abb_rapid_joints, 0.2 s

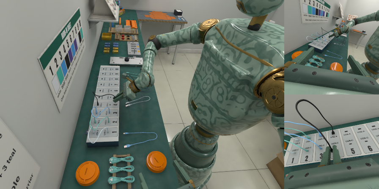R joints 66 36 -97 106 33 -85 117, 536 -145 107, 76 -3 -65, -2 -100 2, 9. L joints 3 52 4 94 157 -92 123, 408 312 227, 22 -95 -21, -97 -23 -1, 110. Torso joints 382. Base. Camera 532 495 717, -17 -73 -66, -99 15 9
T_ROB_R: MoveAbsJ [66.2,35.8,-96.6,106.4,32.7,-84.8,116.8], vmax, fine, tool0;
T_ROB_R: g_MoveTo 9.0;
T_ROB_L: MoveAbsJ [2.7,52.1,4.2,93.7,156.9,-92.5,123.2], vmax, fine, tool0;
T_ROB_L: g_MoveTo 110.0;
Set_torso [382.3];
Set_base [0.0,0.0,0.0];

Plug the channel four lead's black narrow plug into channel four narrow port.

T_ROB_R: MoveAbsJ [64.7,35.1,-97.6,100.2,23.1,-79.0,119.7], vmax, fine, tool0;
T_ROB_R: g_MoveTo 0.4;
T_ROB_L: MoveAbsJ [2.7,52.2,4.3,93.8,157.0,-92.4,123.2], vmax, fine, tool0;
